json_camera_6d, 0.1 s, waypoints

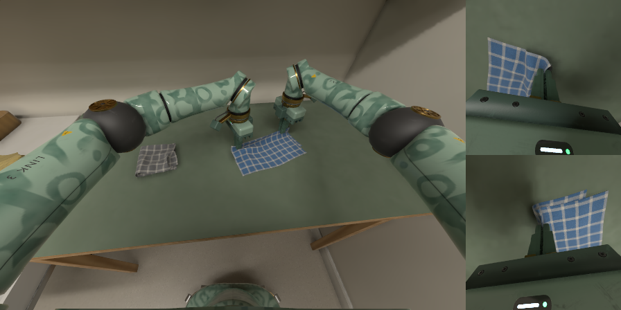R 198 -103 627, -1 64 77, 43 70 -57, 2. L 19 -37 571, 1 65 76, -43 -68 59, 2. Base. Head 0 50. Camera 1251, 0 -64 -77
{"right": {"position": [0.198, -0.103, 0.627], "rotation": [0.901, -0.331, 0.280, 0.434, 0.696, -0.572], "gripper": 0.002}, "left": {"position": [0.019, -0.037, 0.571], "rotation": [-0.902, 0.335, -0.274, -0.432, -0.681, 0.591], "gripper": 0.002}, "base": [0.000, 0.000, 0.000], "head": [0.000, 0.874]}

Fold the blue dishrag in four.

{"right": {"position": [0.196, -0.105, 0.634], "rotation": [0.904, -0.322, 0.282, 0.428, 0.698, -0.574], "gripper": 0.000}, "left": {"position": [0.016, -0.039, 0.579], "rotation": [-0.904, 0.326, -0.275, -0.426, -0.686, 0.590], "gripper": 0.000}, "base": [0.000, 0.000, 0.000], "head": [0.005, 0.870]}
